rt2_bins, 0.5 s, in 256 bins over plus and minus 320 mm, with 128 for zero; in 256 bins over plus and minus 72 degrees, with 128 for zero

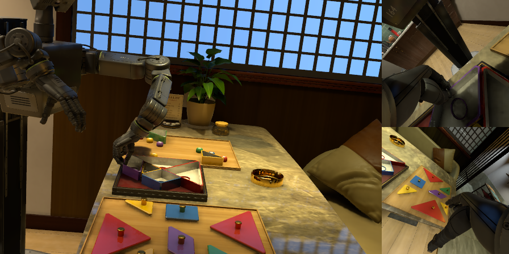R 365 -441 263, 0 0 -100, 100 0 0, 81, tips 13 -10 103, 18 89 104, 3 90 105, -11 90 102, -24 88 86. L 370 -24 46, 7 1 -100, 97 23 7, 0, tips 13 -34 104, 19 -43 105, 5 -43 105, -8 -36 47, -18 -35 43. Base. Camera 881 -1416 539, -20 95 -23, 97 23 10

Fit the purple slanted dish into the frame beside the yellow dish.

0 128 128 128 128 128 128 0 128 128 128 128 128 128 128 128 128 128 128 128 128 128 128 128 128 126 128 128 128 255 127 130 130 128 127 129 128 127 129 128 128 128 128 128 128 128 128 128
